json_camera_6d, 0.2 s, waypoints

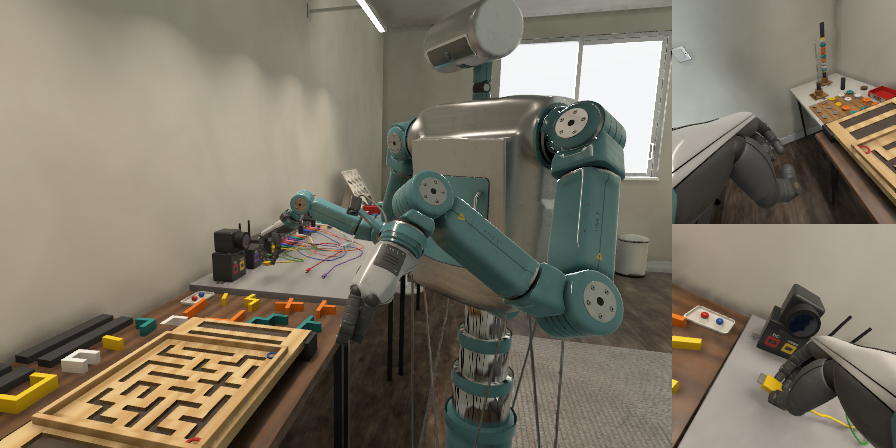R -215 117 1420, -8 100 1, -83 -7 55, 11, tips 15 33 124, 21 61 125, 5 56 126. L 9 148 572, -41 88 24, 19 -17 97, 10, tips 17 -29 106, 17 -65 108, 7 -44 74. Base. Camera 436, 0 -98 -18
{"right": {"position": [-0.215, 0.117, 1.420], "rotation": [-0.549, -0.033, -0.835, -0.832, -0.075, 0.550], "gripper": 0.011, "thumb": [0.015, 0.033, 0.124], "index": [0.021, 0.061, 0.125], "middle": [0.005, 0.056, 0.126]}, "left": {"position": [0.009, 0.148, 0.572], "rotation": [-0.892, -0.443, 0.094, 0.188, -0.173, 0.967], "gripper": 0.010, "thumb": [0.017, -0.029, 0.106], "index": [0.017, -0.065, 0.108], "middle": [0.007, -0.044, 0.074]}, "base": [0.000, 0.000, 0.000]}

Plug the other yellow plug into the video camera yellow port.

{"right": {"position": [-0.215, 0.113, 1.422], "rotation": [-0.675, -0.061, -0.736, -0.729, -0.100, 0.677], "gripper": 0.000, "thumb": [0.017, 0.051, 0.118], "index": [0.020, 0.048, 0.121], "middle": [0.005, 0.050, 0.123]}, "left": {"position": [0.009, 0.148, 0.572], "rotation": [-0.891, -0.443, 0.094, 0.188, -0.173, 0.967], "gripper": 0.010, "thumb": [0.017, -0.030, 0.106], "index": [0.017, -0.064, 0.108], "middle": [0.007, -0.044, 0.074]}, "base": [0.000, 0.000, 0.000]}
